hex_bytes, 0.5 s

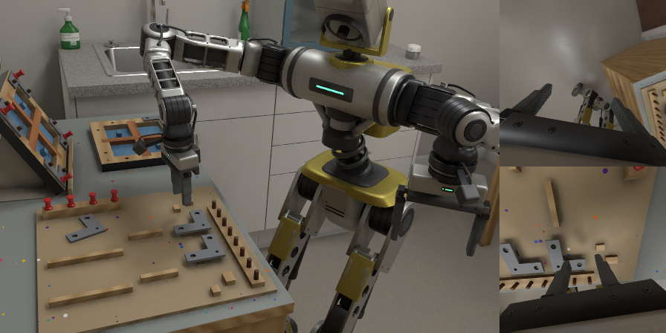R -125 591 1026, 5 100 3, -49 0 87, 45. L 329 467 700, 0 100 0, -96 0 30, 110. Base. Camera 671, 2 45 89, 100 -6 0

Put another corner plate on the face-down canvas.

86F53A8C781A7DC9AF97D800800800800800800000800800800
